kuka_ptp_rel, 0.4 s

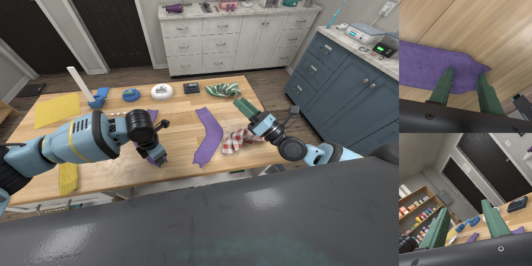R joints 23 61 -35 127 95 22 164, 468 -210 1054, 82 53 23, 57 -67 -48, 50. L joints 84 32 -86 110 67 -89 -159, 407 111 865, 1 1 -100, -83 -56 -1, 37. Torso joints 472. Base. Head -10 55. Camera 140 -12 1381, 57 -10 -82, -17 -99 0

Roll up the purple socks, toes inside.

R: PTP_REL {A1 0.06, A2 -0.03, A3 0.00, A4 -0.02, A5 0.07, A6 -0.05, A7 -0.06}
L: PTP_REL {A1 -0.40, A2 0.21, A3 -0.02, A4 -0.19, A5 -0.27, A6 0.71, A7 -0.35}
L: GRIP(26.5)
